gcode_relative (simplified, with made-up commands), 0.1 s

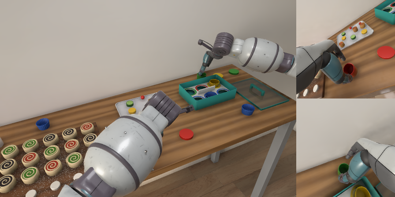R 960 -241 78, 27 22 -94, 64 -77 0, 44, tips 22 14 153, 22 101 154, 9 54 93. L 633 265 75, 0 -1 -100, -100 0 0, 39, tips 21 -17 154, 22 -99 155, 9 -54 93. Camera 103 528 676, 73 -36 -58, -47 -88 -5

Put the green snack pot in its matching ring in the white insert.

T1 G91 G1 X-0.6 Y-0.1 Z-3.4 A0.0 B0.0 C0.0 S42.8
T1 M100 (index) 0.8 -2.0 0.0
T2 G91 G1 X0.3 Y0.1 Z-5.0 A0.0 B0.0 C0.0 S37.9
T2 M100 (thumb) 0.0 -2.1 0.0
T2 M100 (index) 0.0 1.7 0.0
